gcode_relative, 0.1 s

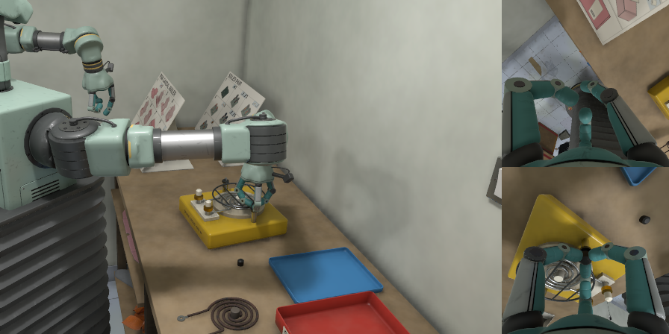R 502 -380 100, 0 0 -100, -91 42 0, 11, tips 0 -13 131, 12 7 132, -12 7 132. L 536 216 239, 26 0 -97, 68 -71 18, 10, tips 0 -1 147, 16 -9 108, -17 -9 108. Base. Camera -585 -945 756, 81 44 -40, 50 -86 8

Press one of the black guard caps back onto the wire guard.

T1 G91 G1 X0.0 Y0.0 Z0.0 A0.0 B0.0 C0.0 S0.0
